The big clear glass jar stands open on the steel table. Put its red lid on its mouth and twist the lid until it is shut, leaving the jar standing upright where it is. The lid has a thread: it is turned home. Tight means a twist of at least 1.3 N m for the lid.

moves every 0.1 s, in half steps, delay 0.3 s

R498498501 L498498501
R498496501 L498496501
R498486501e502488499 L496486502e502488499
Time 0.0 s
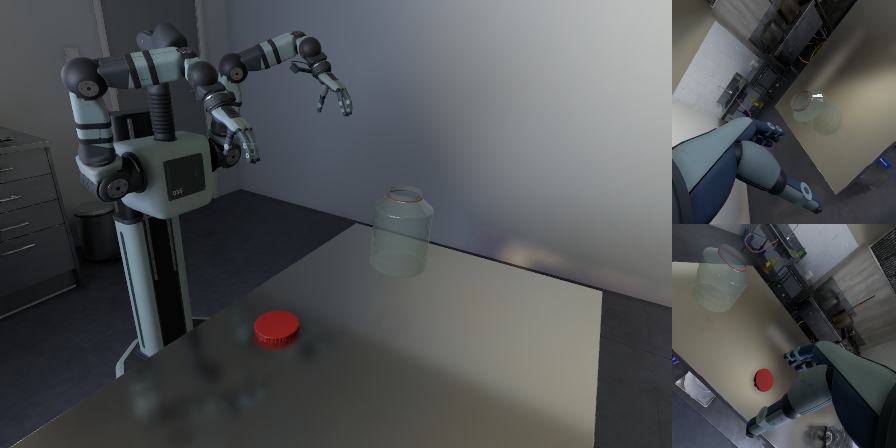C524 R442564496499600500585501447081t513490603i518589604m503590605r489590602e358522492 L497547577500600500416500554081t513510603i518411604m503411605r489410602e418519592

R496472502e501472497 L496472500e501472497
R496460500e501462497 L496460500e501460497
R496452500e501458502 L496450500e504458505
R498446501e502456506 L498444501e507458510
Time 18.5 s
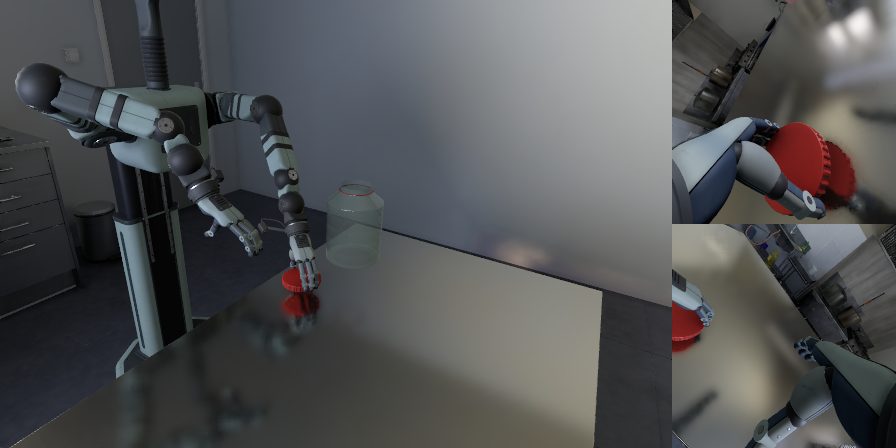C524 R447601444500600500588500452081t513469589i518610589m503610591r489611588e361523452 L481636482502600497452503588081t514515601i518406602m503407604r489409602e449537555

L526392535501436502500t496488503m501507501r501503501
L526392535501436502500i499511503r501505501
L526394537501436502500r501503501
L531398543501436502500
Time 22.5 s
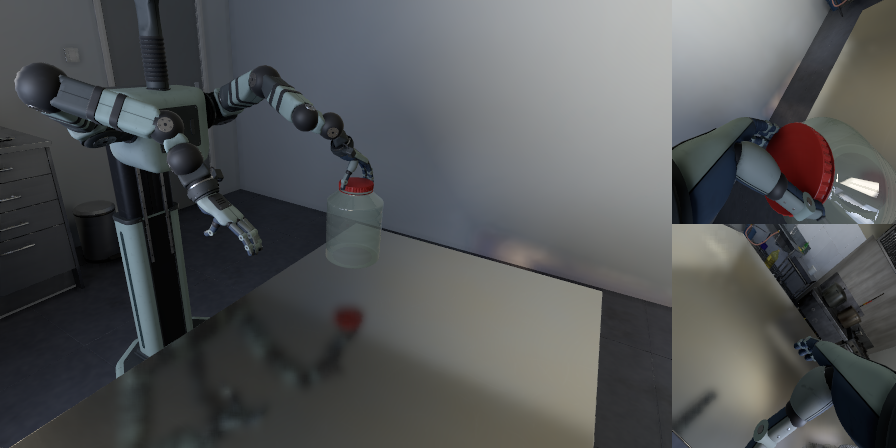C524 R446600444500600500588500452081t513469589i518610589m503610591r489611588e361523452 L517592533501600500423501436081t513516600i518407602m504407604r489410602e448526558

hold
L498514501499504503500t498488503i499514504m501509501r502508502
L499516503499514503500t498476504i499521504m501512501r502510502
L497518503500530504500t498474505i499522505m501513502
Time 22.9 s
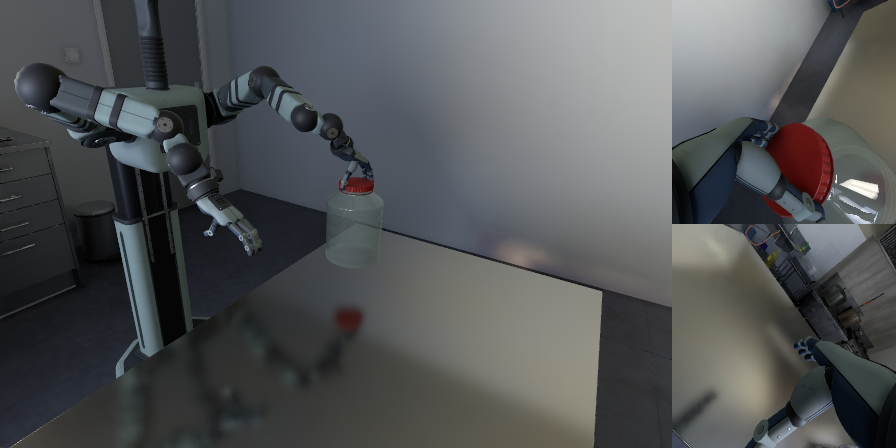C524 R446601444500600500588500452081t513469589i518610589m503610591r489611588e361523452 L517592533501600501423501436081t512517600i517407602m503408604r489410602e448526558

L497518503500550504500
L496520502500568504500
L494520502500584504500
L495520504500594504500
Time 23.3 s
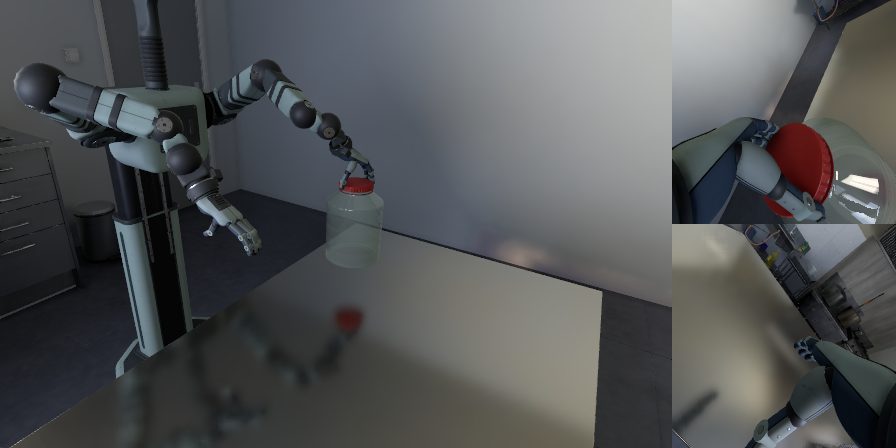C524 R446601444500600500588500452081t513469589i518610589m503610591r489611588e362523452 L517592533502600501411502454081t513517600i518408603m503408604r489411602e450518565

L493520505500598504500
L494522507500600504500
L495522509500600504500
L495522509502600504500
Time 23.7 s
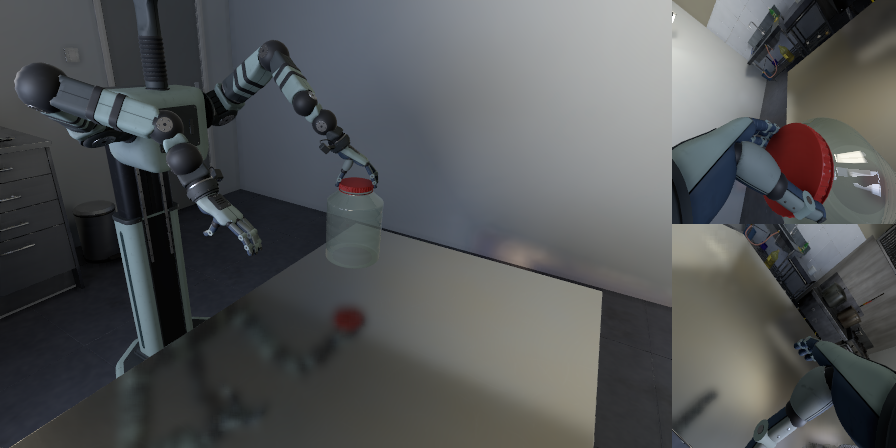C524 R446600444500600500588500452081t513469589i518610589m503610591r489611588e362523452 L517592533502600500402502518081t513517601i518408602m503408604r489410602e454507584

L496522510503600503500
L498522510502600504500
L498522512502600504500
L500522511503600501500t500467505i499521505m500511501r501506502
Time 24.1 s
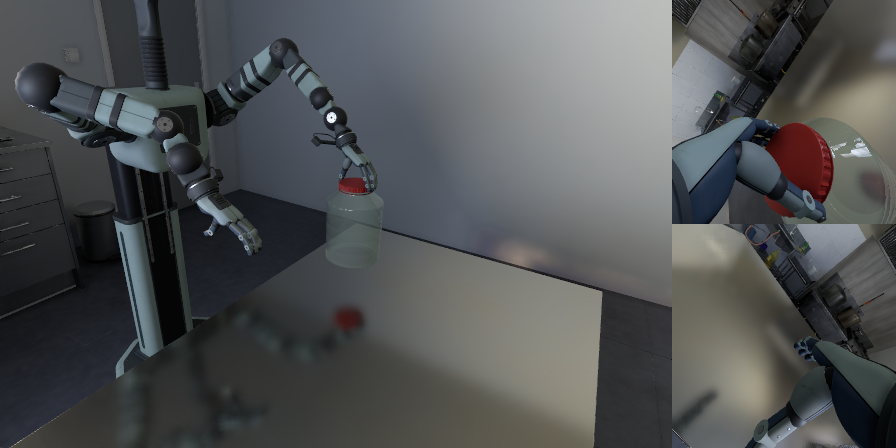C524 R446600445500600500588500452081t513469589i518610589m503610591r489611588e362523452 L516592533501600499439501579081t513517601i518408602m503408604r489410602e459509599

L500522511503600501500
L500522511503598501500
L502524510503582501500
L502524510503560501500
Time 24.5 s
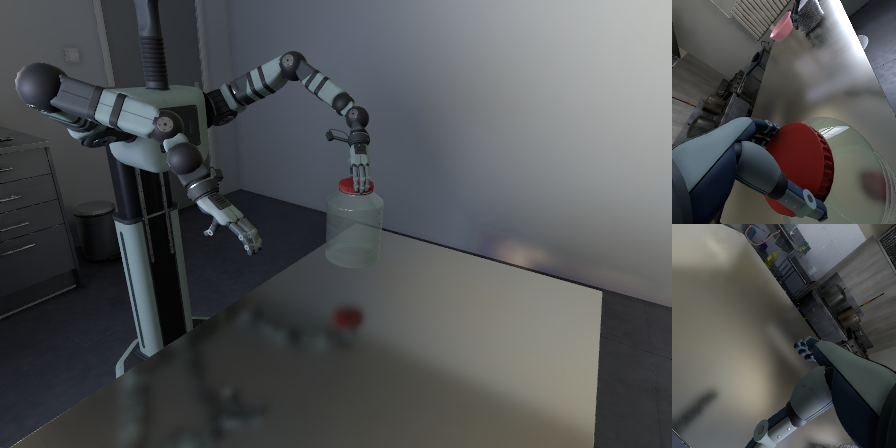C524 R446600445500600500588500452081t513469589i518610589m503610591r489611588e362523452 L516592534501600499508501600081t516516601i518407602m503408604r489410602e467520599

L499522509503532501500t497468504r501506501
hold
L499522509503504503500
hold
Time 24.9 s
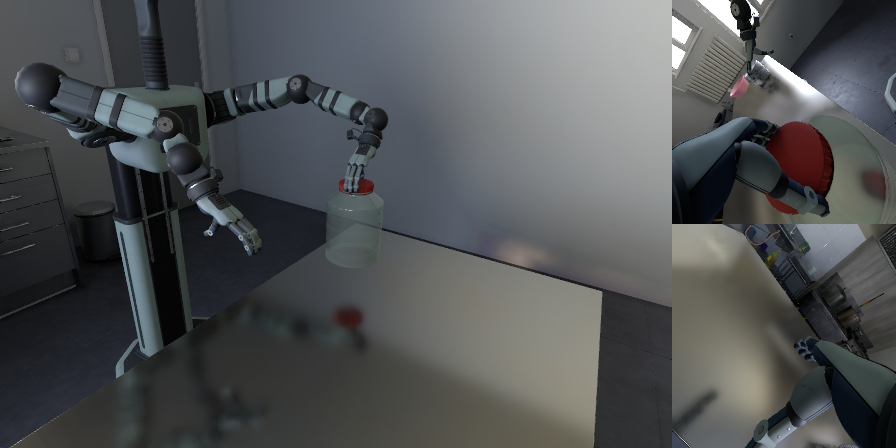C524 R446601444500600500588500452081t513469589i518610589m503610591r489611588e362523452 L516592534501600498550501587081t518515601i518406602m503407604r489410602e471535594

hold
R510500524509506490500 L500508504503500501500t499478504i500517505m501509501r501505501
R520502548520510476500 L502496504500500500500t499492502i500506502m500503500r500502501
R529506573531514465500 L502492504t500501500i500499500m500499500r500499500
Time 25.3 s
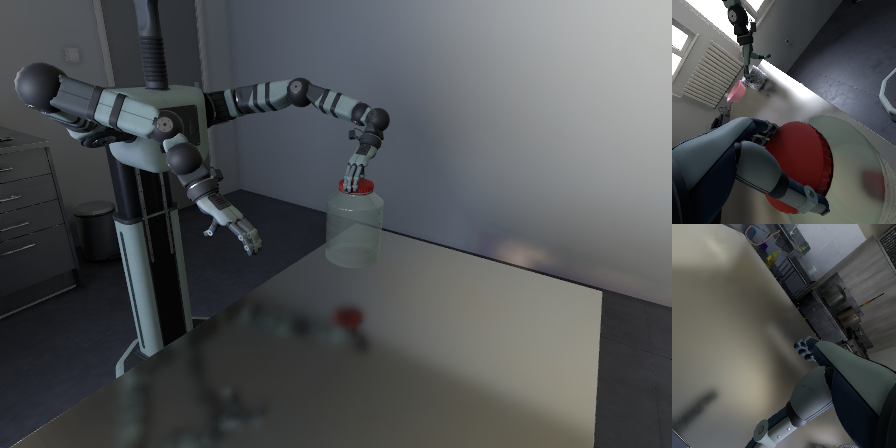C524 R446601444500600500588500452081t513469589i518610589m503610591r489611588e362523452 L516593534500600499551501586081t519515602i517405602m502407604r488410602e471536593

R536506589537518458500 L499486503500496500500
R535508598539520453500 L496484500502476499500t498501499i499500500m500500499r500499500
R536508600541520452500e511560485 L496488500502450499500t499501499i500500499m500499499r500498499
R536510600542520452500 L495490498502422499500t500504497i500496497m500497497r500497498
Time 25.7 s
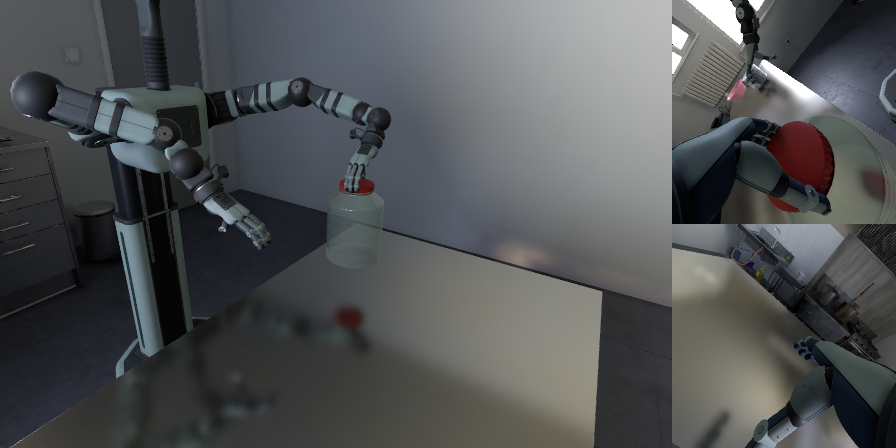C524 R454602459524595520581491442081t513469589i518610589m503610591r489611588e359528450 L517591534500600499549501587081t519517601i518403601m502405603r488409602e471534594

R537512597541518452500 L497492497500402500500t499506496i500493495m500494496r501493495
R539512596541518452500 L499496498500396500500t498507495i500490493m500491494r501492494e463428516
R539512596540518455500e563606515 L503500501500398500500t495507495i500490492m501491494r501489493
R537514593538518458500e565624531 L503500501502404499500i500495495r500491494
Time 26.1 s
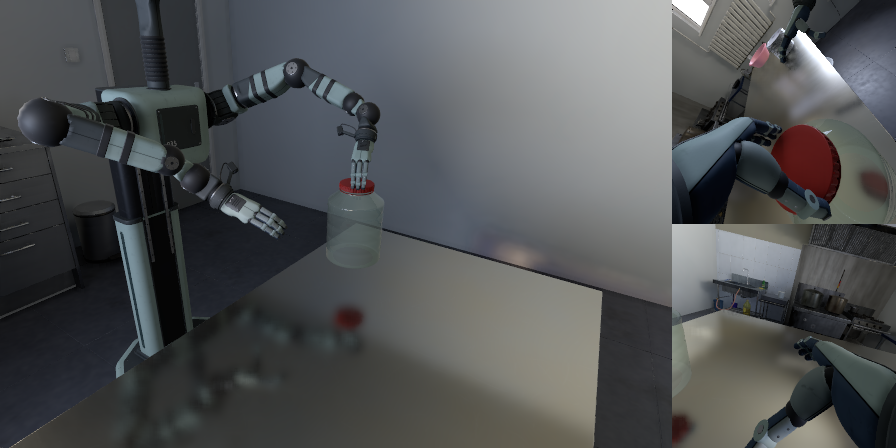C524 R463603482559571539567485427081t513469589i518610589m503610591r489611588e363542447 L517589533500600500497500600081t518520599i517404601m502403601r488405599e464516599

R539514586535516459500e572638552 L500500500501408497500i500496496
R540516585535518459500e581644583 L500498500501406497500t499501499i500498498r500498498
R547520589538520456500e589638617 L500498500502400499500t499501499
R556522591533518460500 L501498502500394500500
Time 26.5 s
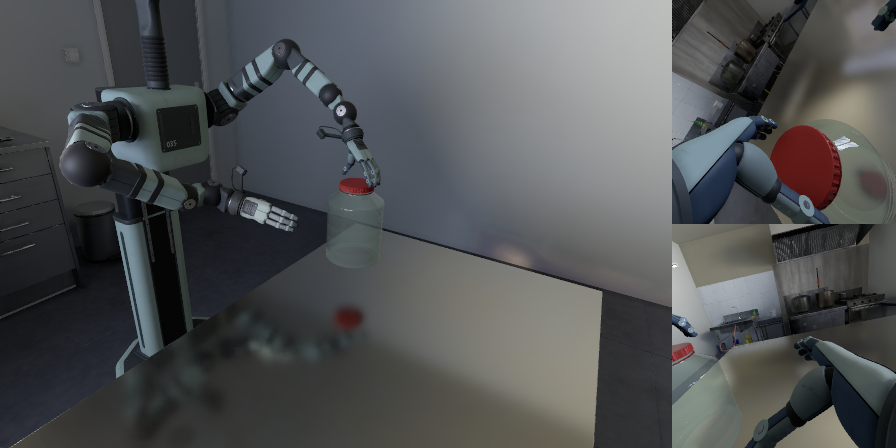C524 R472605502581536546552491415081t513469589i518610589m503610591r489611588e377567454 L517589533500600500430500572081t514527594i517396595m503394595r489394592e457506597

R571522585521512472500 L501498502499392498500
R571520565510506483500 L501498502502392499500
R556518539 L500500500502392499500
R534512518 L495502498500404500500e479590389
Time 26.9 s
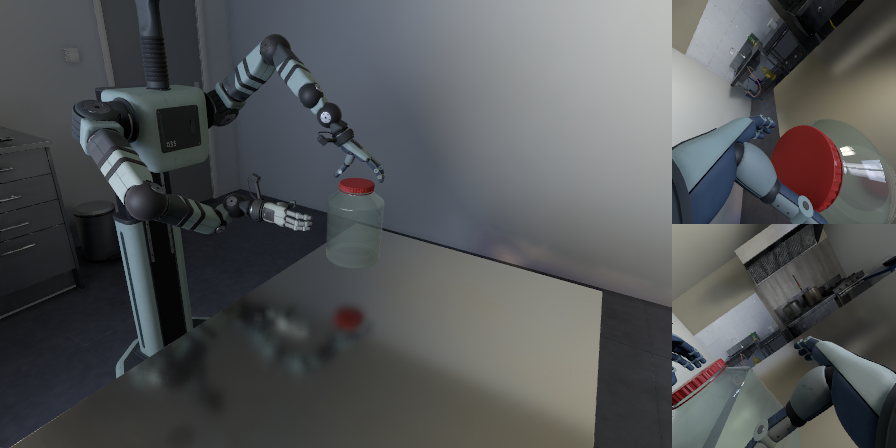C524 R485608520592503539539500408081t513469589i518610589m503610591r489611588e394590479 L518589534500600500400500502081t513527593i517394594m503394595r489393591e451506580

R513504505498500501500 L491502495500426500500
L493500499500442500500e480592428
L494500502500448500500
R497498503 L496498500500448500500e496602460
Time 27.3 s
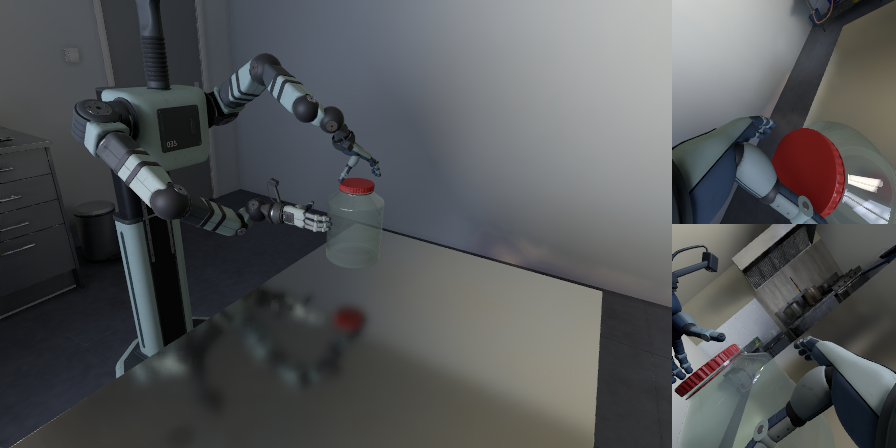C524 R494611525592500539539500408081t513469589i518610589m503610591r489611588e398592488 L519589534500600500422500437081t513527593i517394594m503394595r489393591e447522558

L495500498498448501500
L493498503500456500500
L494498507502478499500
hold
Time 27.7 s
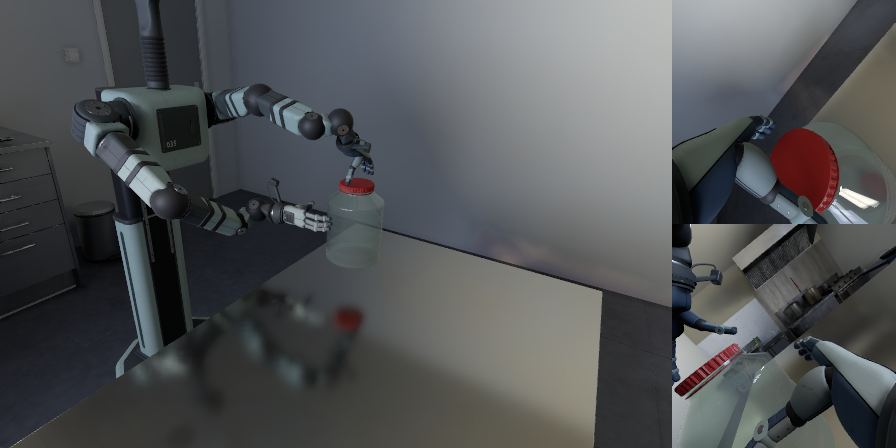C524 R493611525592500539539500408081t513469589i518610589m503610591r489611588e398592488 L518589533500600499453499412081t513527593i517394594m503394595r489393591e446541550

hold
hold
hold
L495500504
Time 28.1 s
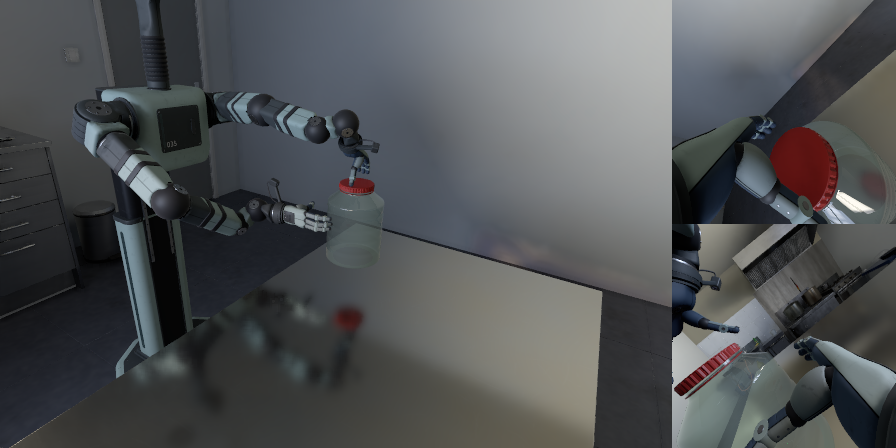C524 R493611525592500539539500408081t513469589i518610589m503610591r489611588e398592488 L518589534500600500462500407081t513527593i517394594m503394595r489393591e447544551

L493500505
hold
L493498505
hold
hold
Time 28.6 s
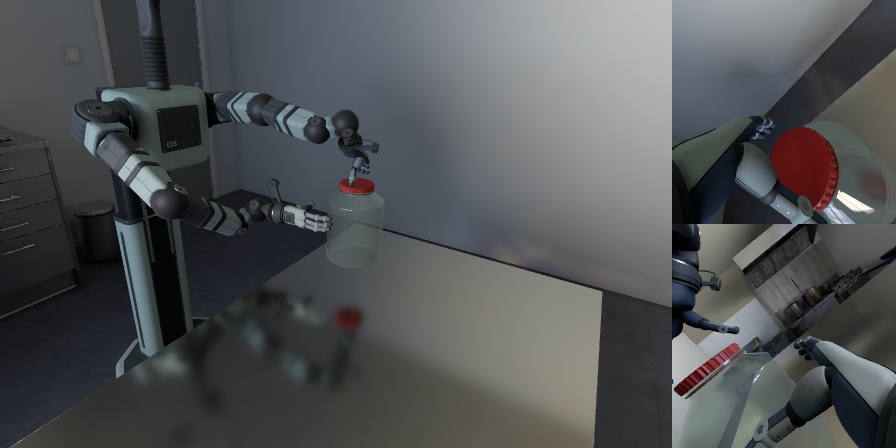C524 R494611525592500539539500408081t513469589i518610589m503610591r489611588e398592488 L518589534500600500462500408081t513527593i517394594m503394595r489393591e447544551

R504498505 L495506504t500499501i500503502m500502501r500501501
R510498509 L496512506t500495503i500506504m500505503r500504503
R516498513 L497516508t500495503i500506504m500505503r500504504
R521498515 L497516508i501506504m500505504r500504504
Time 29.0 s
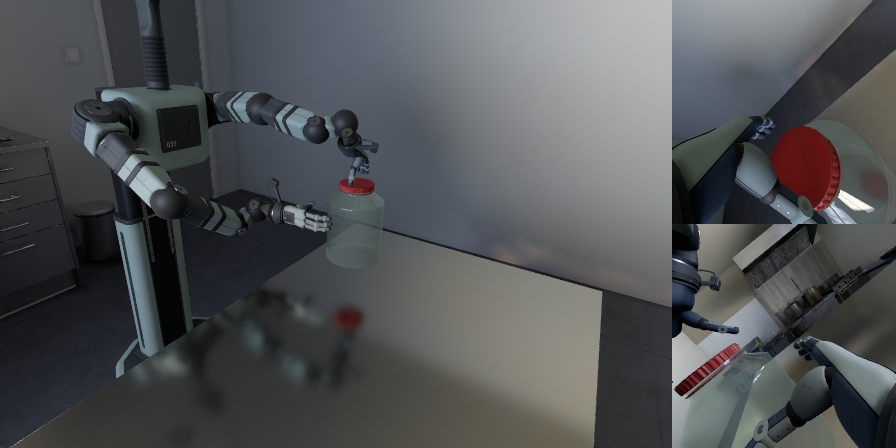C524 R494611525592500539539500408081t513469589i518610589m503610591r489611588e398592488 L518589534500600500462500408081t513527593i517394594m503394595r489393591e446543551

R521498515 L496512506i501505503m500504503r500505503
R521498515 L495508504t500499501i500505503m500504503r500507504
R521498515 Lt500503498i500504503m500505503r500506504
R521498515 L495504504i500504503m500505503r500505503
